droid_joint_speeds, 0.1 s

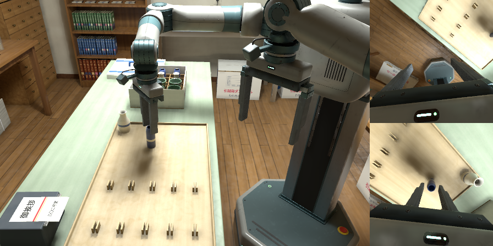R joints 91 54 -94 103 -91 86 60, 600 -335 90, 0 0 -100, -19 -98 0, 48. L joints 95 23 -73 104 -81 107 -97, 550 67 257, 0 0 -100, 0 -100 0, 128. Torso joints 656. Base. Camera 1094 366 632, -58 -62 -53, -73 68 0

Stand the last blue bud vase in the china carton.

[-0.05, 0.00, -0.02, 0.00, -0.04, -0.05, 0.00, 0.62, 0.00, 0.00, 0.00, 0.00, 0.00, 0.00, 0.00, 0.00, 0.001, 0.000, 0.000, 0.00]
